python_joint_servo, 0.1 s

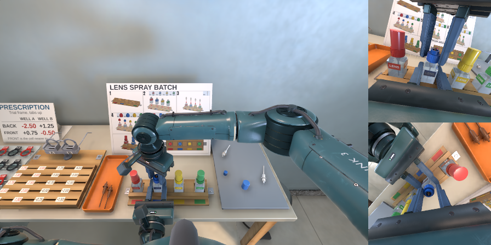R joints 79 -1 -97 82 81 -82 -66, 401 89 889, -2 0 -100, 50 87 -1, 33. L joints 29 31 -97 108 -59 -90 -76, 402 88 850, 100 2 -8, 2 -100 -1, 31. Torso joints 424. Base. Head 0 40. Camera 114 0 1362, 76 0 -64, 0 -100 0
right.servo_j([1.387, -0.014, -1.686, 1.428, 1.422, -1.436, -1.158])
right.gripper.move(0.033)
left.servo_j([0.513, 0.537, -1.691, 1.886, -1.027, -1.563, -1.330])
left.gripper.move(0.031)
torso.move(0.424)
base.move(0.000, 0.000, 0.000)
head.move(0.001, 0.700)

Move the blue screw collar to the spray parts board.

right.servo_j([1.384, -0.014, -1.682, 1.429, 1.418, -1.440, -0.693])
left.gripper.move(0.021)
head.move(-0.001, 0.700)
